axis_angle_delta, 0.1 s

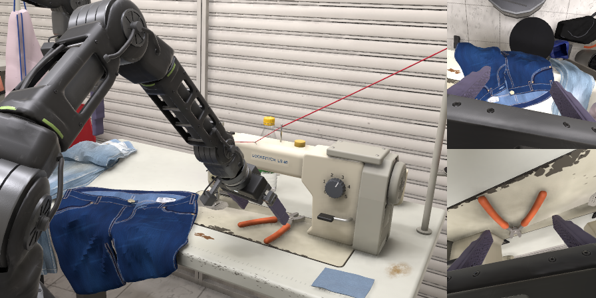R 735 -208 814, 65 -13 -75, 20 98 0, 110. L 514 151 1014, 0 0 -100, 0 100 0, 110. Camera -219 -654 1298, 82 48 -30, 51 -86 2

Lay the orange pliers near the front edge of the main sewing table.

right position: 0.2 -0.5 -0.3; rotation: -0.05 -0.01 -1.00 8.8
left position: 0.0 0.0 0.0; rotation: -0.44 -0.89 0.15 0.1
